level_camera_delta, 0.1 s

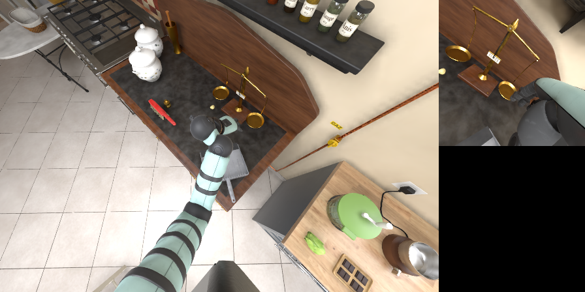R 20 595 300, 0 100 0, 71 0 70, 96, tips 15 -12 123, 26 105 124, 5 106 125, -16 106 122, -40 102 103. Base. Camera 866, 0 93 36, 100 0 0

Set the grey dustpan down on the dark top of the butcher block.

hold
